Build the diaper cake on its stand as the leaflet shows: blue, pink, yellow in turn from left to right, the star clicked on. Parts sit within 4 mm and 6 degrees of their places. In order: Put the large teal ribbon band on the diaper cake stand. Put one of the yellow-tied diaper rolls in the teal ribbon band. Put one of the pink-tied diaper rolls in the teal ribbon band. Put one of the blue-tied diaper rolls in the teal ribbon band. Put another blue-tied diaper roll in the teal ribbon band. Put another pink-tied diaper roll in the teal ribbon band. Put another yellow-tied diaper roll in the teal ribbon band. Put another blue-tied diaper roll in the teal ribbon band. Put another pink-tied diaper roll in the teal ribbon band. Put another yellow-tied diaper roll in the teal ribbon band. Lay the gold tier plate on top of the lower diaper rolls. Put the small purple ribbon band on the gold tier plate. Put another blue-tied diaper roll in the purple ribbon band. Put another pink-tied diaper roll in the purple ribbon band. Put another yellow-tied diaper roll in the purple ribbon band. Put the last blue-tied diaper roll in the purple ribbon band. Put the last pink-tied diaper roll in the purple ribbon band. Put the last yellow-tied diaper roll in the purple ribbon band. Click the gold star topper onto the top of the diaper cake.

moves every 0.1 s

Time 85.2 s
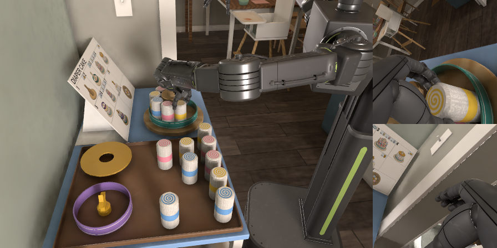C536 R534569545475597506406474522081t513490603i518589604m503589605r489590602l476588586e624547587 L496634464481597513439499421047t511491604i520431605m506431605r491464547l482465543e534570387

L501483499t500507500i500492500m500492500r500500502l500500501e500490500
L501477499500499500500t501506500r500501503l500502505e501487498
L500471495500498500500r500502506l500501503e503483494
L499466489500496500500
L498464474500492500500r500500503l500500501
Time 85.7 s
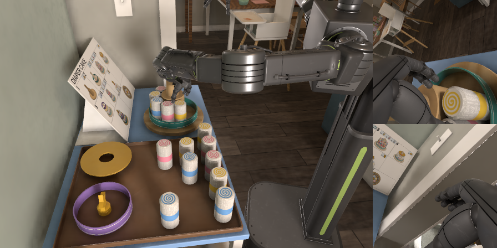C536 R534569545475597506406474522081t513490603i518589604m503589605r489590602l476588586e624548587 L496624462481597512442499419061t512497604i520424605m506424606r492466553l481466546e535564385

L498465459500489500500r500500502
L498471445500486500500r500500502
L499479437501484500500l501500501e528490451
L499487432501482500500l501500501
L498493431500481500500r500500501l500500501
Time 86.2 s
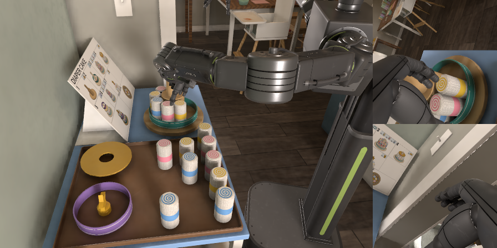C536 R534568545475597506406474522081t513490603i518589604m503589605r489590602l476588586e624548587 L495615442478597509458499409061t512497604i520424605m506424606r492466555l482467548e544559367

L497498430500480500500l500500501
L495500431500479500500l500500501
L493501431500478500500e534507466
L492501431500478501500l500500501e532506471
L492501431500478501500e532506474
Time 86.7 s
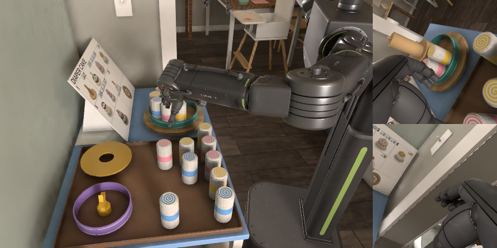C536 R534568545475597506406474522081t513490603i518589604m503589605r489590602l476588586e624547587 L492614410476597502489500401061t512497604i520424605m506424606r492466556l482467549e559562351

L493501431500477501500e531507477
L494502431500477500500e531508479
L496503430499477501500
L499506431499478501500
L501508431499478501500
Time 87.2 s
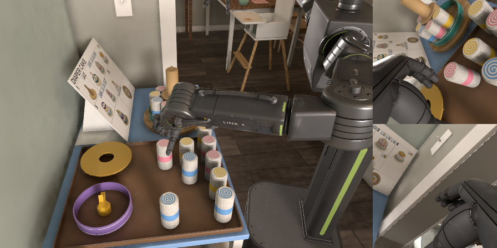C536 R534568545475597506406474522081t513490603i518589604m503589605r489590602l476588586e624547587 L489616382475597495521500402061t512497604i520424605m506424606r492466556l482467550e572565342

L503512432499479500500
L505518434499479500500
L507524443499482500500
L507530453499484501500
L506532469500488501500
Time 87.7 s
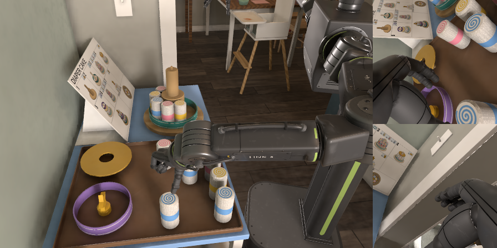C536 R534568545475597506406474522081t513490603i518589604m503589605r489590602l476588586e624547587 L491625358477597488545500411061t512497604i520424605m506424606r492466556l482467550e582569338

L504531483500492501500
L502522493
hold
hold
hold
